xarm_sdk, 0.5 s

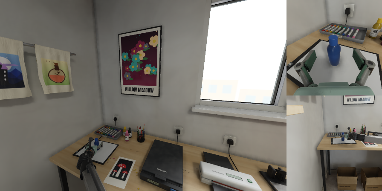R 582 873 84, 85 50 -19, 51 -86 0, 96. Base. Camera 41 205 663, 91 37 -19, 37 -93 0
arm.set_servo_cartesian([581.6, 873.0, 84.1, 179.7, -78.9, 30.8])
arm.set_gripper_position(846)
base.move(0.0, 0.0, 0.0)

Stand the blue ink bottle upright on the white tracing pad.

arm.set_servo_cartesian([532.3, 844.5, 135.0, 179.6, -54.3, 31.1])
arm.set_gripper_position(850)
base.move(-0.2, 0.0, 0.0)
